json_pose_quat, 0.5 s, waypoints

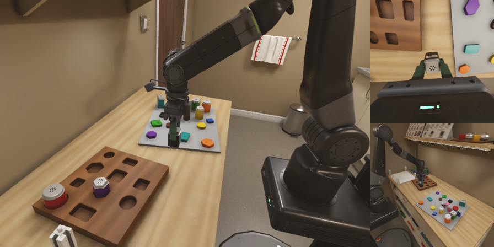R 501 -14 136, 0 0 -100, 0 -100 0, 36. Camera 384 537 497, 13 -86 -50, -98 -20 8
{"arm": {"position": [0.501, -0.014, 0.136], "rotation": [0.001, 1.000, -0.001, -0.002], "gripper": 0.036}}

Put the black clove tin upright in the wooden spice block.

{"arm": {"position": [0.562, 0.128, 0.131], "rotation": [-0.002, 0.997, -0.075, -0.001], "gripper": 0.025}}
